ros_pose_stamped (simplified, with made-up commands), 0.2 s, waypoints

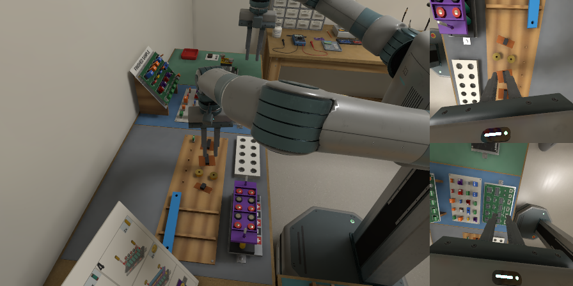R 557 -318 234, 1 1 -100, -100 -7 -1, 28. L 646 81 73, -1 0 -100, 97 24 -1, 23. Base. Camera 539 695 669, 11 -74 -67, -98 -17 3
right_pose: {position: {x: 0.5572, y: -0.3177, z: 0.2342}, orientation: {x: -0.730, y: 0.684, z: 0.000, w: 0.004}}
right_gripper: {position: 0.0278}
left_pose: {position: {x: 0.6459, y: 0.0808, z: 0.0725}, orientation: {x: -0.616, y: -0.788, z: 0.003, w: 0.003}}
left_gripper: {position: 0.0230}
base: {forward: 0.0000, left: 0.0000, turn_left: 0.000}

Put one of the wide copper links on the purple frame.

right_pose: {position: {x: 0.5574, y: -0.3179, z: 0.2340}, orientation: {x: -0.730, y: 0.684, z: 0.000, w: 0.004}}
left_pose: {position: {x: 0.6609, y: 0.0556, z: 0.0419}, orientation: {x: -0.611, y: -0.792, z: 0.000, w: -0.002}}
base: {forward: 0.0002, left: -0.0001, turn_left: 0.000}
